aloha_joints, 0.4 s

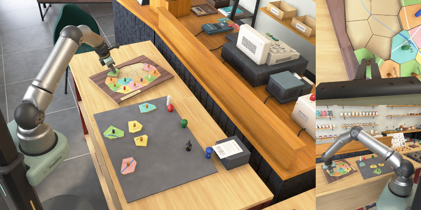R joints -2 54 16 77 -41 43 -108, 717 93 47, 29 -18 -94, -53 -85 0, 10. Torso joints 504. Base. Camera -535 -923 1134, 66 37 -65, 50 -87 1
[-0.043, 0.936, 0.285, 1.341, -0.715, 0.748, -1.891, 0.09, 0.504, 0.000, 0.000, 0.000]

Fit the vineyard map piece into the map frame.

[-0.051, 0.947, 0.277, 1.346, -0.722, 0.734, -1.875, 0.00, 0.504, 0.000, 0.000, 0.000]
